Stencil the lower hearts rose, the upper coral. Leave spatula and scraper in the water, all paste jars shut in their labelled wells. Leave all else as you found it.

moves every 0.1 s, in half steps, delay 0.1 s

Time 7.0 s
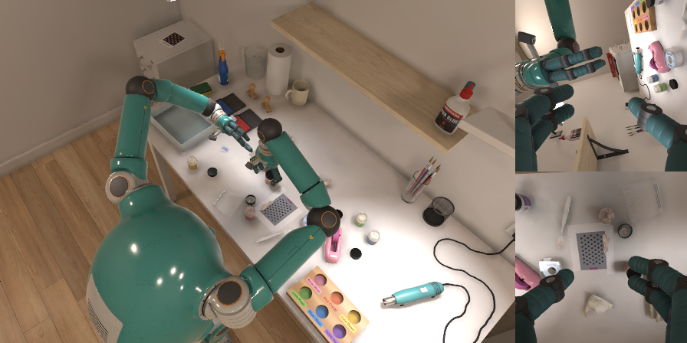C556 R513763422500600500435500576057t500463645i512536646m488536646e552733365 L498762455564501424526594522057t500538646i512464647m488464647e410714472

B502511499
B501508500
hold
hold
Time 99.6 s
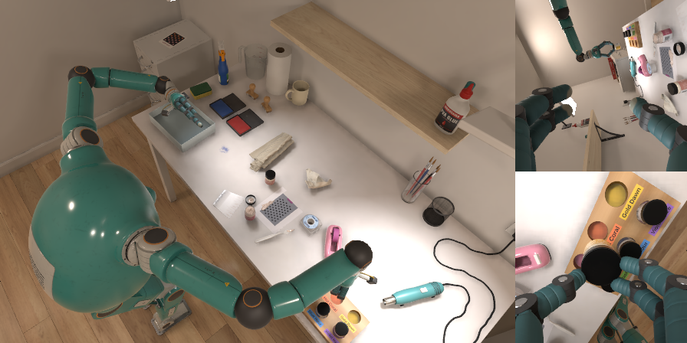C556 R571785339500600500465500406029t500476644i512527647m488517645e504725303 L449763486564500423526594522060t500539645i512462646m488462647e341742515

B501491500
B501492500
B501493500
B501495500
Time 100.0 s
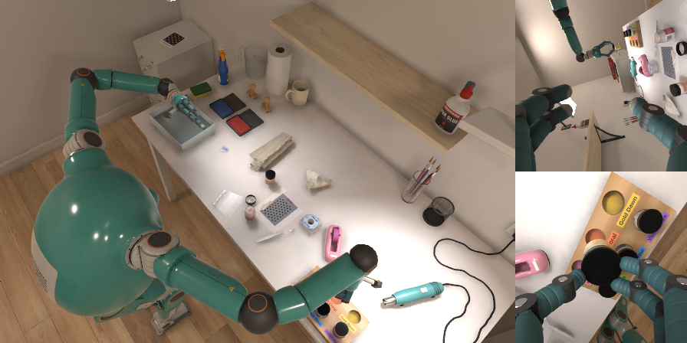C556 R574785336500600500465500406029t500476644i512527647m488517645e507725301 L451763483564500423526594522060t500539645i512462646m488462647e344742512

B501496500
B501497500
hold
hold
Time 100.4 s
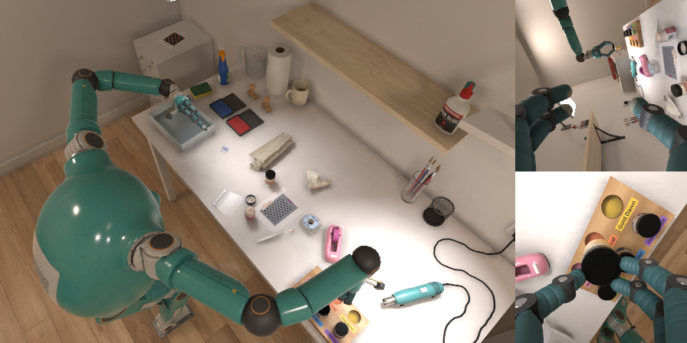C556 R575785335500600500465500406029t500476644i512527647m488517645e509725299 L453763482564500423526594522060t500539645i512462646m488462647e345742511

B500498500
B500497500
B500495500
B501494500
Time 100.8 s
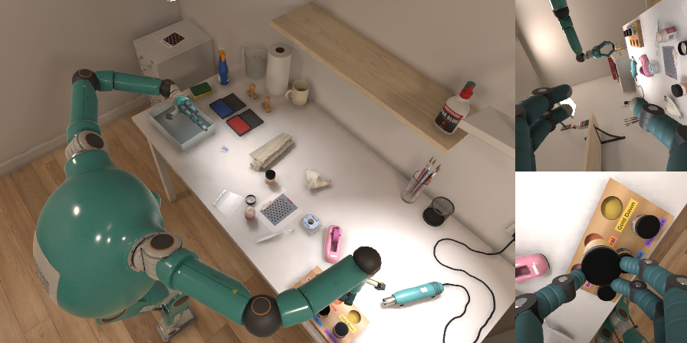C556 R576784335500600500465500406029t500476644i512527647m488517645e509725299 L453763482564500423526594522060t500539645i512462646m488462647e346742510

B501493501
B501492501
B501491500
B501491500
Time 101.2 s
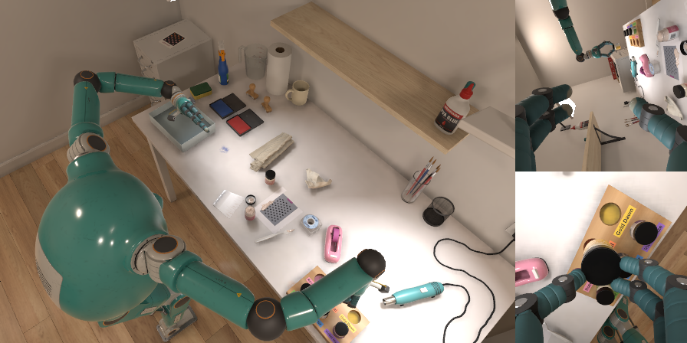C556 R578785333500600500465500406029t500476644i512527647m488517645e512725297 L455763480564500423526594522060t500539645i512462646m488462647e348742508

B502490500
B502490500
B501490500
B501490500
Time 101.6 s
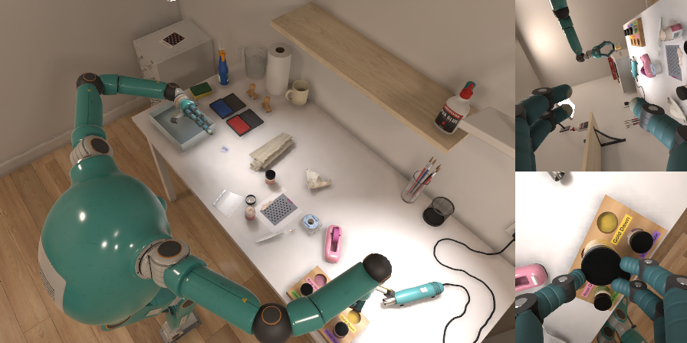C556 R582785330500600500465500406029t500476644i512527647m488517645e515725294 L459763477564500423526594522060t500539645i512462646m488462647e351742505

B501490500
B501491500
B501492500
B501493500
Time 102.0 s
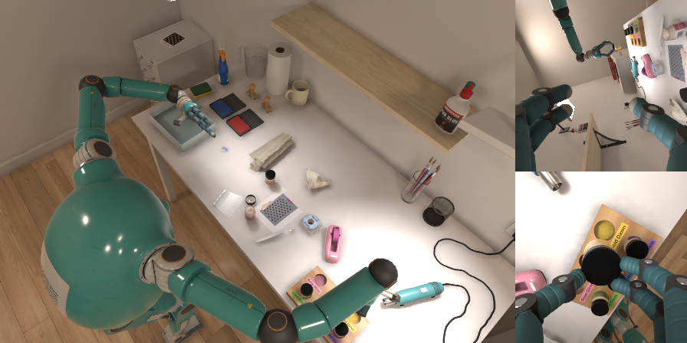C556 R585785327500600500465500406029t500476644i512527647m488517645e518725291 L462763474564500423526594522060t500539645i512462646m488462647e354742502

B501493500
B501494500
B501496500
hold
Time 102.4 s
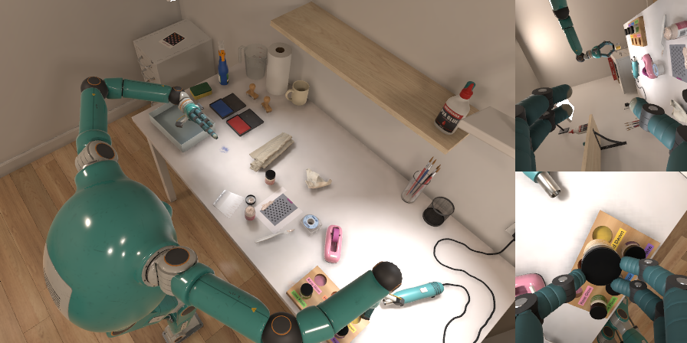C556 R587785325500600500465500406029t500476644i512527647m488517645e520725289 L464763472564500423526594522060t500539645i512462646m488462647e356742500

B500499500
B500498500
B501496500
B501494500
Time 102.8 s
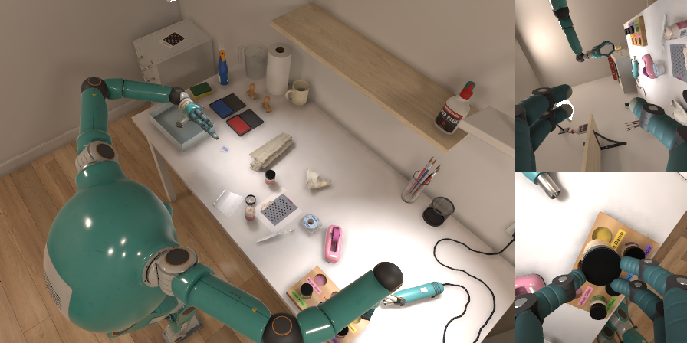C556 R587784324500600500465500406029t500476644i512527647m488517645e521725289 L464763471564500423526594522060t500539645i512462646m488462647e357742500

B501492500
B501493500
hold
hold
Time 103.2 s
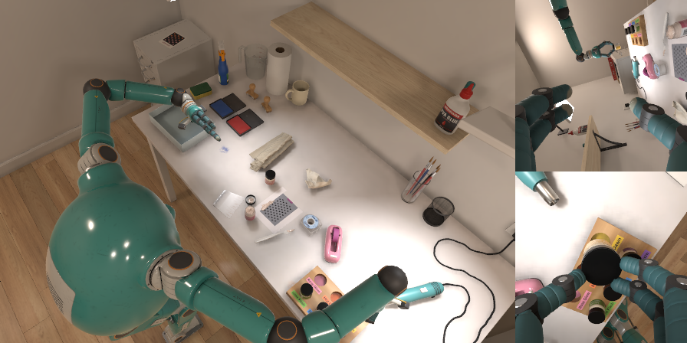C556 R590785322500600500465500406029t500476644i512527647m488517645e523725287 L467763469564500423526594523060t500539645i512462646m488462647e359742498

hold
hold
hold
hold
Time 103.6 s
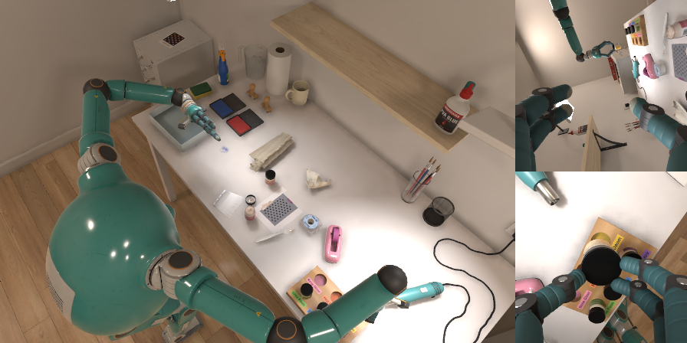C556 R590785322500600500465500406029t500476644i512527647m488517645e523725287 L466763470564500423526594522060t500539645i512462646m488462647e359742498

hold
hold
hold
hold
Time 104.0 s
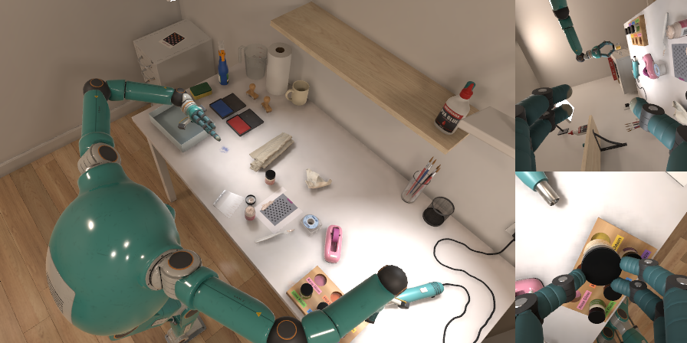C556 R590785322500600500465500406029t500476644i512527647m488517645e523725287 L466763469564500423526594522060t500539645i512462646m488462647e359742498

hold
hold
hold
R500502500
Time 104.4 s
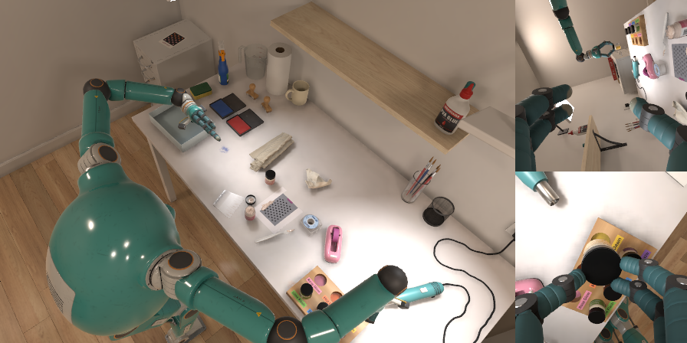C556 R590785322500600500465500406029t500476644i512527647m488517645e523725287 L466763469564500423526594522060t500539645i512462646m488462647e359742498

R500518500
R500538500
R500558500500498500500
R500566500
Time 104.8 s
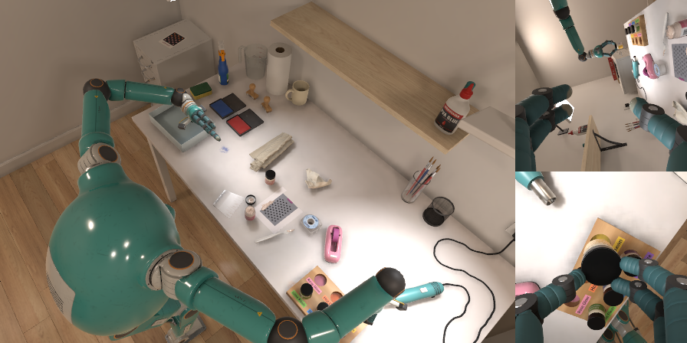C556 R590789322500600500465500406029t500476644i512527647m488517645e523725287 L466763469564500423526594522060t500539645i512462646m488462647e359742498

R500558500
R500542500
R500522500t500527488i500471488m500488496
Rt500521492i500476490m500493498
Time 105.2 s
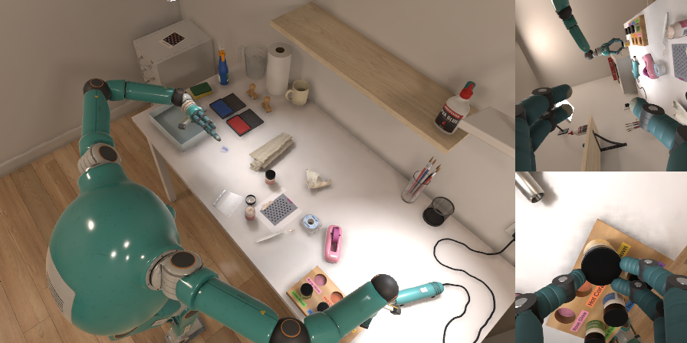C556 R590801322500600500466500406029t500476644i512527647m488517645e524728287 L467763469564500423526594522060t500539645i512462646m488462647e359742498

Rt500520493i500477491
Rt500523491i500474490m500490497
Rt500526489i500472489m500487496
Rt500529487i500470488m500485495
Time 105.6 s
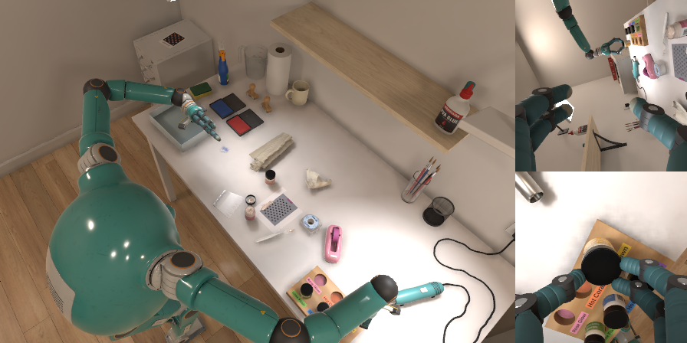C556 R590802322500600500466500406030t500476644i512527646m488518645e524729287 L466763469564500423526594522060t500539645i512462646m488462647e359742498

hold
hold
hold
hold
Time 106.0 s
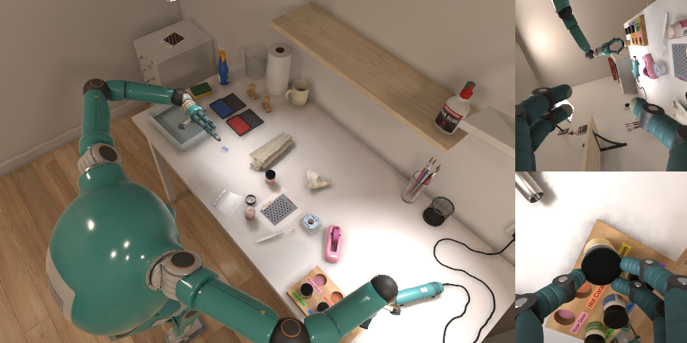C556 R590802322500600500466500406029t500476644i512527646m488518645e524728287 L466763469564500423526594522060t500539645i512462646m488462647e359742498

hold
hold
R502504501498500511500
R503510502497500522500
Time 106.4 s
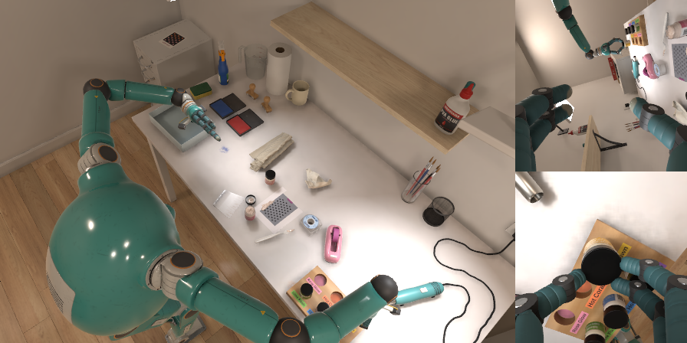C556 R590802322499600500466500406029t500476644i512527646m488518645e524728287 L466763469564500423526594522060t500539645i512462646m488462647e359742498

R504512505499498526500
R502512504499498523500
R501514503500500514500
R500518500
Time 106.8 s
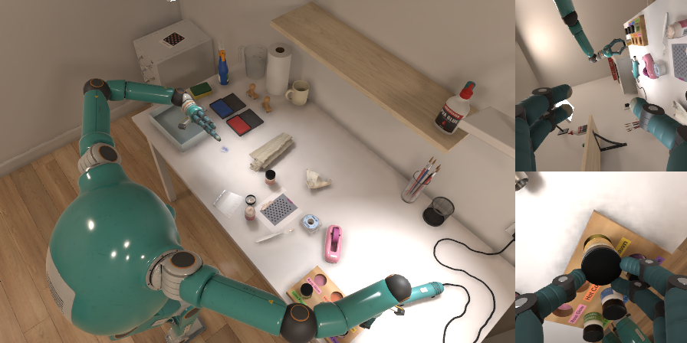C556 R590805323481598499467493406029t500476644i512527646m488518645e530734297 L467763469564500423526594522060t500539645i512462646m488462647e359742498

R505514496
R509506497498500499500
R503504499496500492500
R493506503494500484500
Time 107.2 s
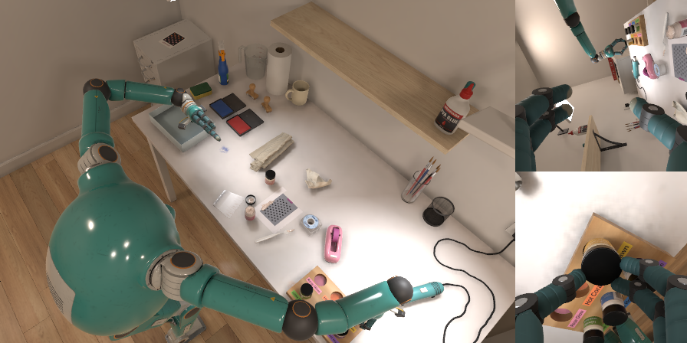C556 R591807323481598498467492406029t500477644i512527646m488518645e532737299 L467763469564500423526594522060t500539645i512462646m488462647e359742498

R488510504492500480500
R487514505494500481500
R491516503496500488500
R496518499
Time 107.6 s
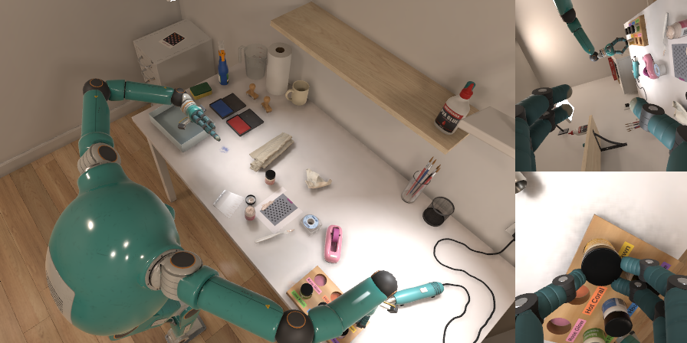C556 R588808324495600494466492406029t500477644i512527646m488518645e528732292 L466763469564500423526594522060t500539645i512462646m488462647e359742498

R500520500
R503520499
hold
Rt500528487i500472491m500481492
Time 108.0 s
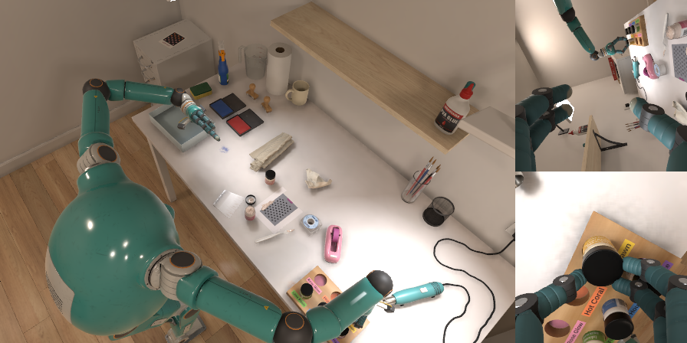C556 R587809324496600493466492406029t500478644i512528646m488519646e527732291 L466763470564500423527594522060t500539645i512462646m488462647e359743498

R507516497
hold
hold
hold
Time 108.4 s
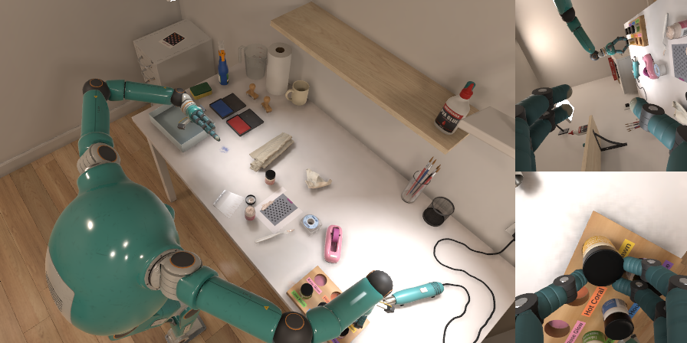C556 R587810324496600493466492406028t500479643i512529646m488519646e527732291 L466763470564500423526594522060t500539645i512462646m488462647e359743498

hold
hold
hold
R506498499
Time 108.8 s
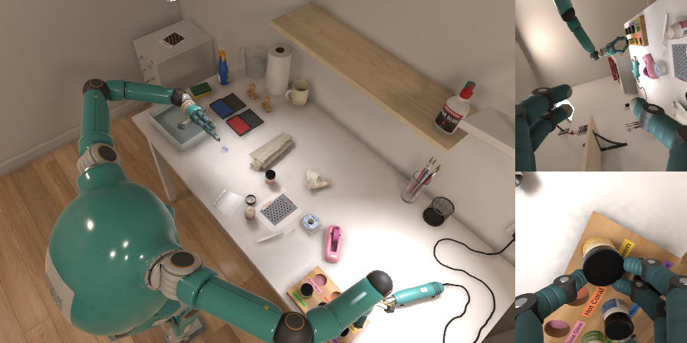C556 R587810324496600493466492406028t500479643i512529646m488519646e527732291 L466763470564500423526594522060t500539645i512462646m488462647e359743498

R506478499
R504466498
R500460500
R499474502
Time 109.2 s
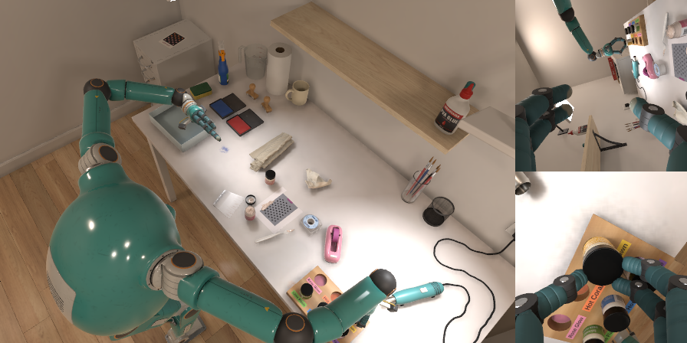C556 R588805323495600493466492406028t500478643i512529646m488518645e527731290 L467763469564500423526594522060t500539645i512462646m488462647e359743498

hold
R501500498
hold
hold
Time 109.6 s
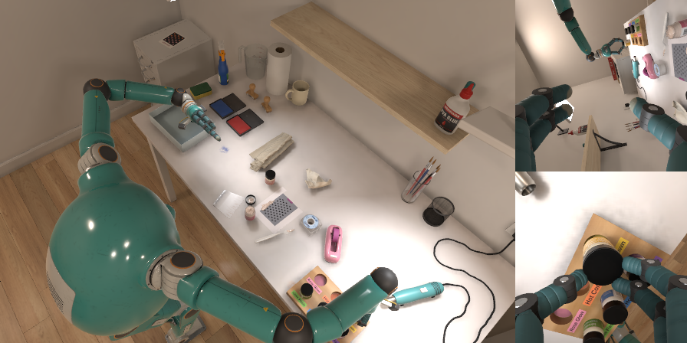C556 R588802324495600493466492406028t500478643i512529646m488518645e527730290 L467763469564500423526594522060t500539645i512462646m488462647e359742498

hold
hold
hold
hold
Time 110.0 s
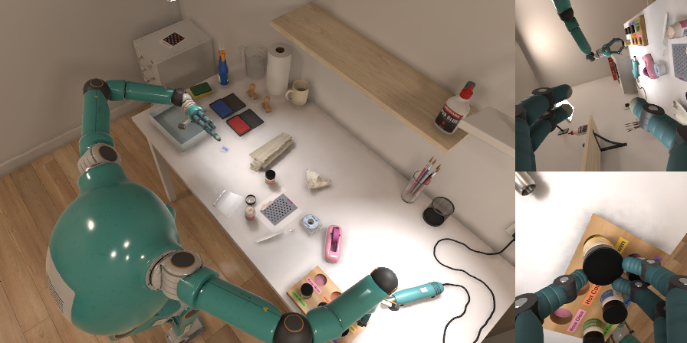C556 R588802324495600493466492406028t500479643i512529646m488518645e527730290 L466763469564500423526594522060t500539645i512462646m488462647e359742498

hold
hold
hold
R503506502499500512500
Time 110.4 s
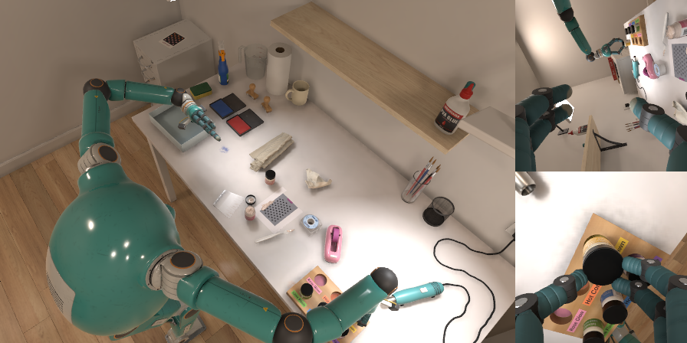C556 R588802324495600493466492406028t500479643i512529646m488518645e527730290 L466763469564500423526594522060t500539645i512462646m488462647e359742498

R508512503501500523500
R509516504502500526500
R508516503501498523500
R503516502500498514500
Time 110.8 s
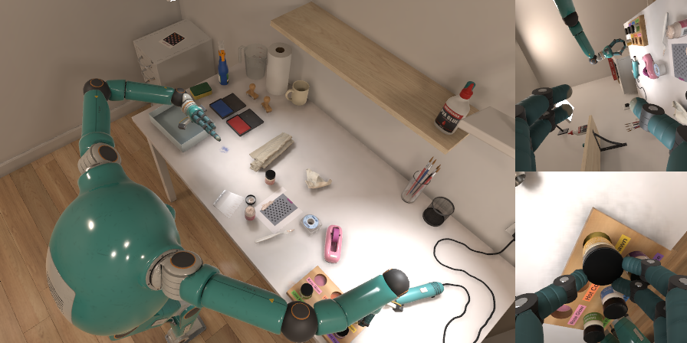C556 R589805324480598494468488406028t500479643i512529646m488518645e531735298 L467763469564500423526594522060t500539645i512462646m488462647e359742498

R501516498499500504500
R505512496
R508506496499500497500
R503506499497500491500
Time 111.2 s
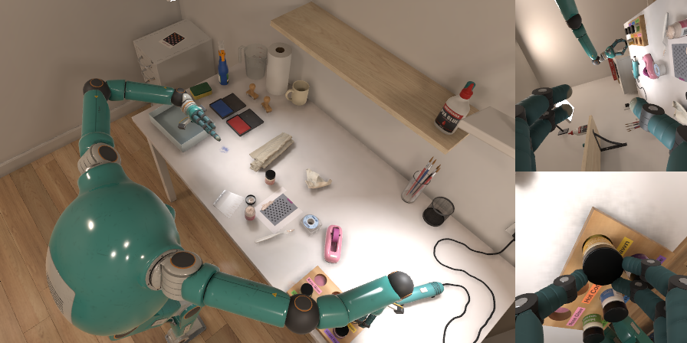C556 R590808324476597494468487406028t500479643i512529646m488518645e533739304 L466763469564500423526594522060t500539645i512462646m488462647e359742498

R493506503494500484500e487472467
R488508504492500480500
R487510505494500481500m500483493
R491512503
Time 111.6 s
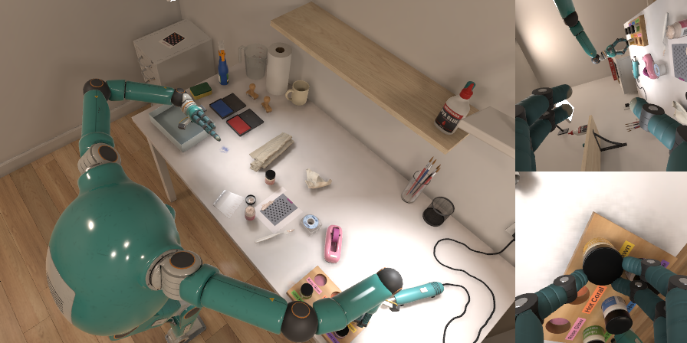C556 R589810324488599490467486407028t500479643i512529646m488518645e531735298 L466763469564500423526594522060t500539645i512462646m488462647e359743498

R494512501499500497500
R499512502
R500508500
R500504500
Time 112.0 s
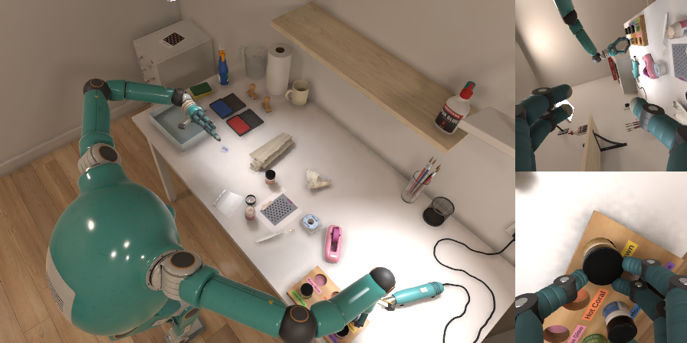C556 R588812325491599489467486407028t500479643i512529646m488518645e530734296 L467763469564500423526594522060t500539645i512462646m488462647e359743498

R500504500
hold
hold
hold
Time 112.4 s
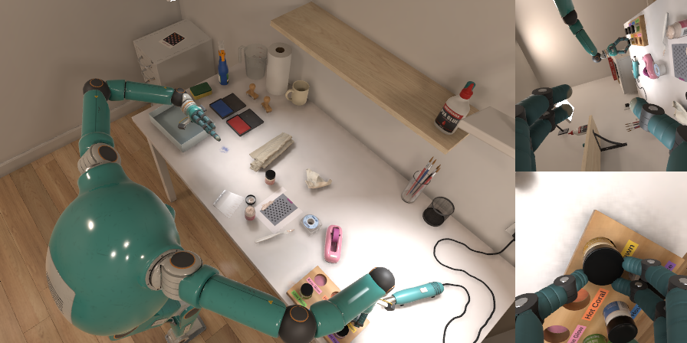C556 R588812325491599489467486407028t500479643i512529646m488518645e530734296 L466763469564500423526594522060t500539645i512462646m488462647e359743498

hold
hold
Rt500524490i500473492m500484494 L511510491519506496500t500498500i500501500m500502500
Rt500511496i500487497m500493497 L524522480541514494500t500495500i500503500m500503500
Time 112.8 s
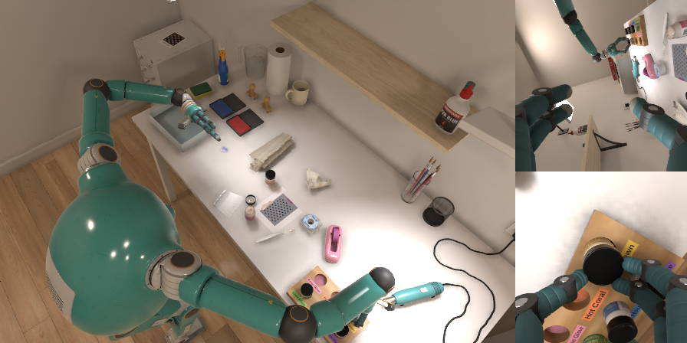C556 R588812325491599489467486407028t500479643i512529646m488518645e530734296 L466763469564500423526594522060t500539645i512462646m488462647e359743498

Rt500499500i500501500m500501500 L535536466564522488500t500499500i500501500m500501500
Rt500498500i500502500m500501500 L546548454583528484500
Rt500498500i500502500m500502500 L553554447596532484500t500501500
Rt500497500i500503500m500503500 L557558445603538484500
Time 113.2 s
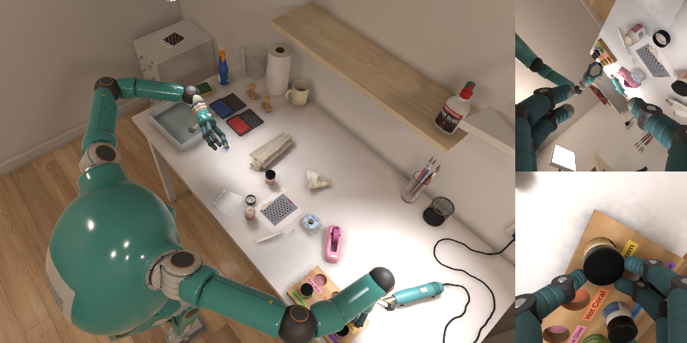C556 R588812325491599489467486407032t500477643i512531647m488521646e530734296 L473771462553531421540573556057t500537645i512463646m488463647e369742500

Rt500489501i500509500m500514500 L558560443599550486500
R500498500t500488502m500517501 L560562441593560491500
R500474500i500504500m500512501 L558564443587570501500e666466466
R499446502t500495501i500498500 L560562444580576511500e682464440
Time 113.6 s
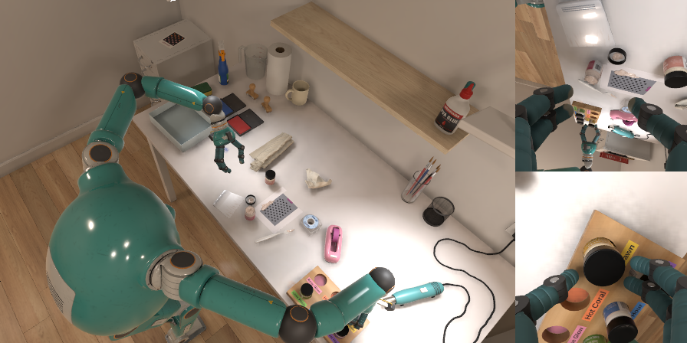C556 R588812325491599489467486407054t500466645i512539647m488534646e530734296 L487787448530581450574513566057t500537645i512463646m488463647e394736499

R492418509506496502500m500501500 L556556446572574515500
R481404521517488504500i500498500 L550552449565570515500
R459416545534474507500 L534540461551554511500
R440440570551460511500 L522528471534536507500
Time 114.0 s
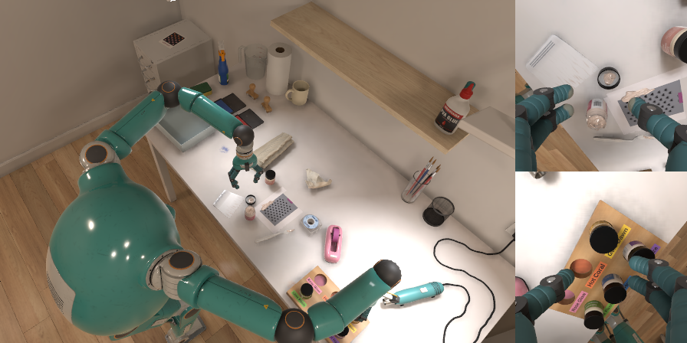C556 R585794328490599497473495404057t500463645i512537647m488537647e527728292 L498799438503599489598499520057t500537645i512463646m488463647e430730484

R429454582559452514500 L511514488517518504500
R427462586562450516500
R427466588565450515500 L500500500
R427468588566452514500
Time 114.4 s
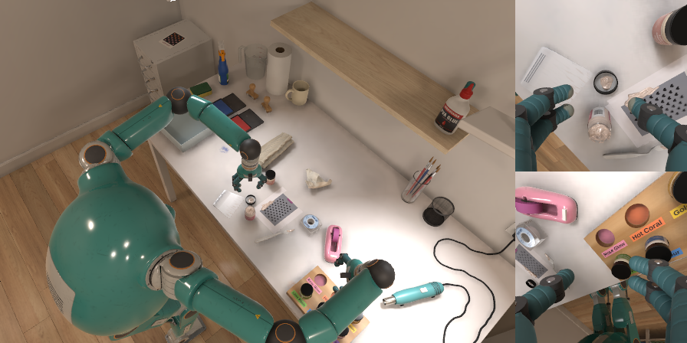C556 R571785344477593529502530405057t500463645i512537647m488537647e522725285 L500802436499600500600501508057t500537645i512463646m488463647e439730475

R427466588566456509500
R427468588567462505500
R427468588570468500500
R426468590574472498500
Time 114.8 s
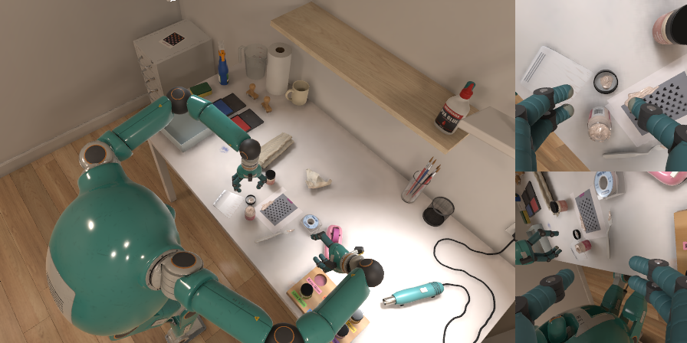C556 R554777364457569558527571435057t500463645i512537647m488537647e521725283 L500802436500600500600500509057t500537645i512463646m488463647e439730476

R426470590576476496500
R428472591574478495500
R430472588574480495500e524528526
R433472583568480496500
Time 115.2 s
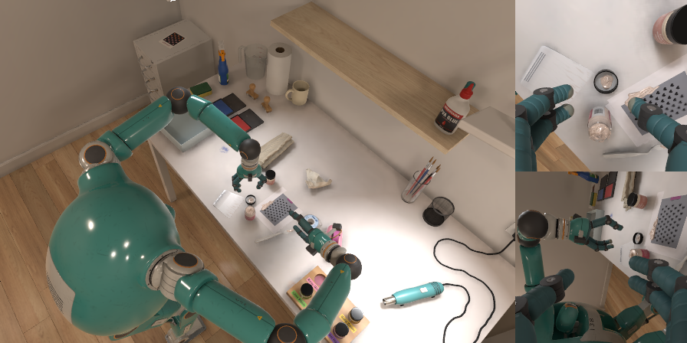C556 R538769384445533577537592487057t500463645i512537647m488537647e522729284 L500802436500600500600500509057t500537645i512463646m488463647e439730476

R448478566554484496500
R464488546538490497500
R483492522520496499500
hold
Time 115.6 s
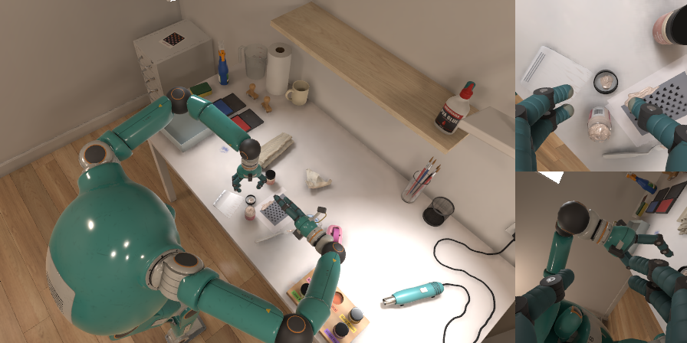C556 R526763398436502577538587530057t500463645i512537647m488537647e528736291 L500802436500600500600500509057t500537645i512463646m488463647e439730476

hold
hold
hold
hold
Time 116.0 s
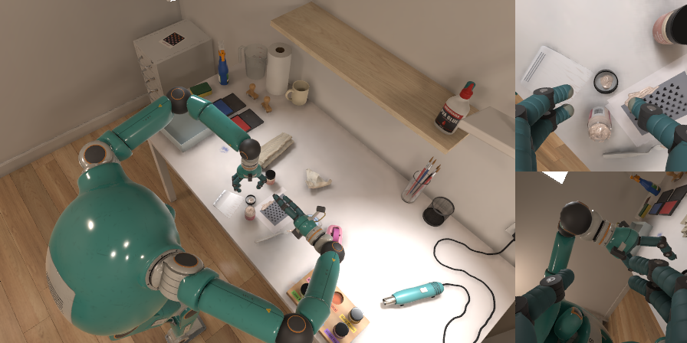C556 R525762399436500577538587532057t500463645i512537647m488537647e528737291 L500802436500600500600500509057t500537645i512463646m488463647e439730476

L504528498
L509558497
L511574495
L509572497
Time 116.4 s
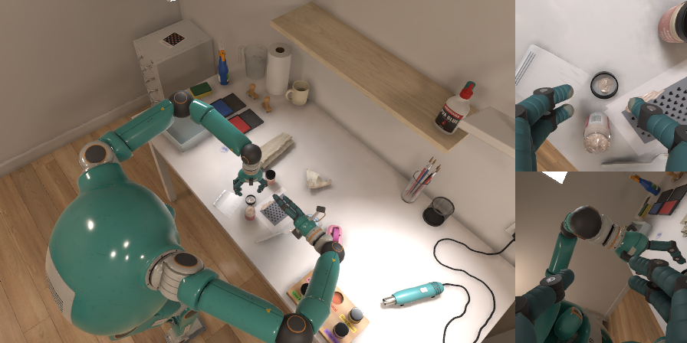C556 R525762399436500577538587532057t500463645i512537647m488537647e528737291 L501810436500600500600501509057t500537645i512463646m488463647e440733475

L504564498
L501550498
L502528501
hold
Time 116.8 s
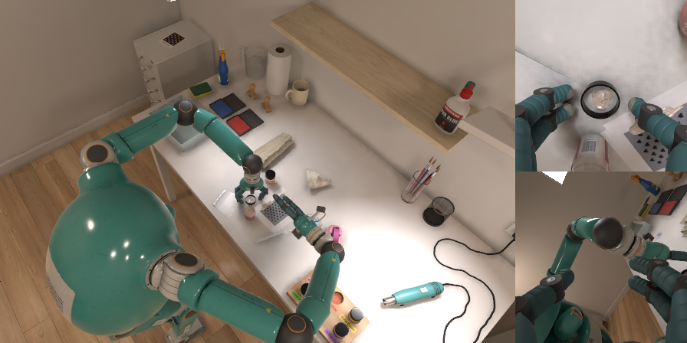C556 R525762399436500577538587532057t500463645i512537647m488537647e528737291 L502823435499600500600501509057t500537645i512463646m488463647e443741473

hold
Li500501500
Lt500496500i500504500m500504500
Lt500495500i500505500m500505500
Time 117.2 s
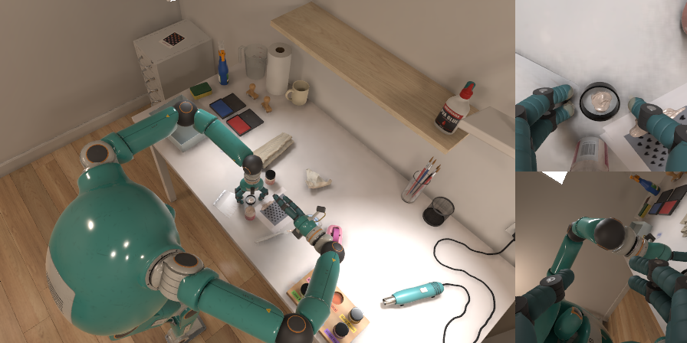C556 R525762399436500577538587532057t500463645i512537647m488537647e528737291 L502823435499600500600501509057t500537645i512463646m488463647e443742473

Lt500495500m500505500
Lt500495500i500505500m500505500
Lt500495500i500505500m500505500
Lt500495500i500505500m500505500
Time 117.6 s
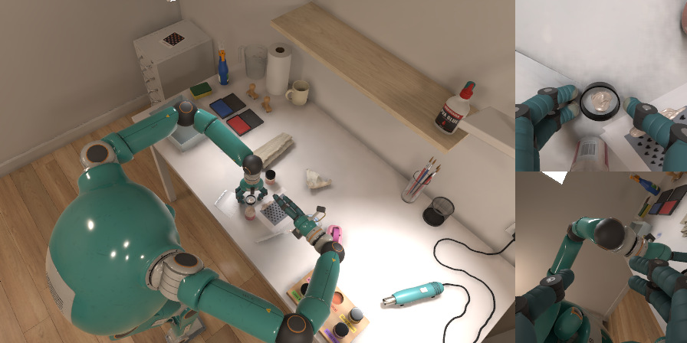C556 R525762399436500577538587532057t500463645i512537647m488537647e528737291 L502823435499600500600501509046t500531645i512468646m488469647e443742473

Lt500495500i500504500m500505500
Lt500495500i500504500m500505500
Lt500500501i500504500m500502500
Lt500501500i500504501m500500499
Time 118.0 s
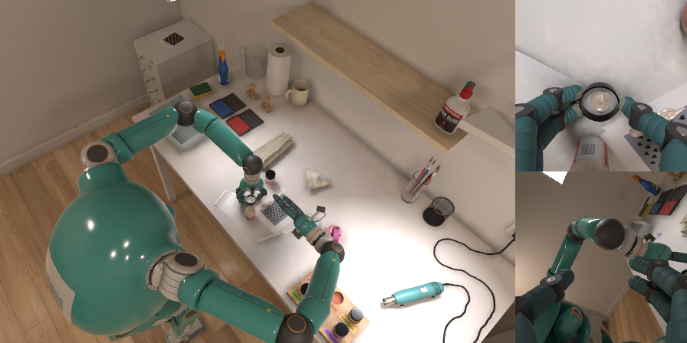C556 R525762399436500577538587532057t500463645i512537647m488537647e528737291 L502823435500600500600500509037t500527646i512473646m488473647e443742473

Lt500495499i500502500m500504499
L500502500t500485495i500507498m500510497
Lt500478492i500513496m500516496
Lt500478491i500516495m500517495
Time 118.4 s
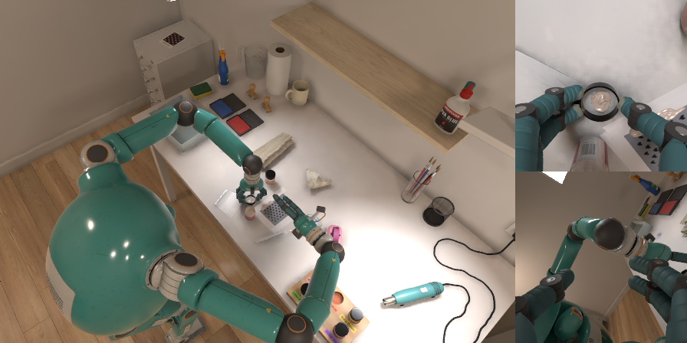C556 R525762399436500577538587532057t500463645i512537647m488537647e528737291 L502823435500600500600500509035t500525645i512474646m488474646e443742473

L500496500t500479492m500518495
L500472500
L500440500
L502406501
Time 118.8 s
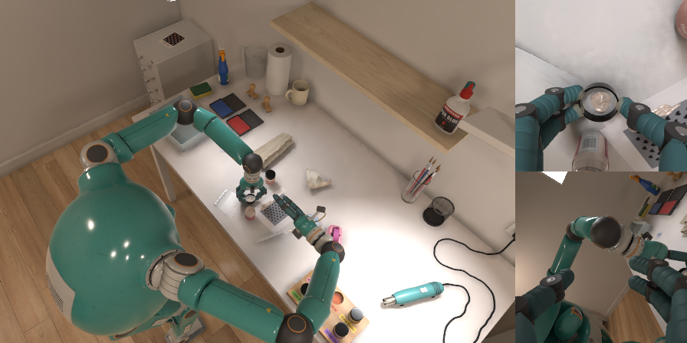C556 R525762399436500577538587532057t500463645i512537647m488537647e528737291 L502819435500600500600500509033t500524645i512474646m488474646e442741473

L498382503495500497500
L491372506480498484500e446438543
R497500505 L482378512460498470500
R483500522 L472398520437496454500
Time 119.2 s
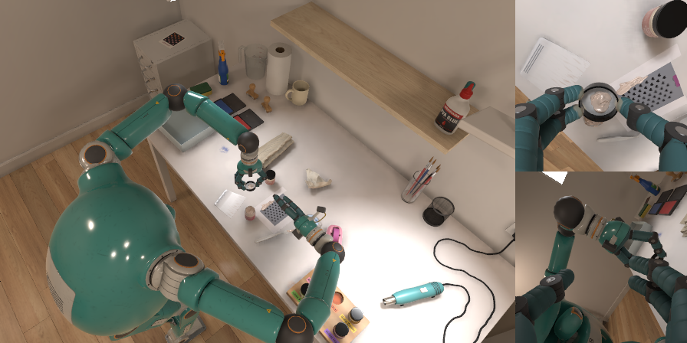C556 R525762398436500577538587532057t500463645i512537647m488537647e528737291 L502797435505600494599495509033t500524645i512474646m488474646e436728478

R468500539 L465420522422496444500
R460500548 L465438522422496444500e334572575
R459500549e512506525 L468450519430496447500e357572545
R459500549 L473458515433496449500e382586523
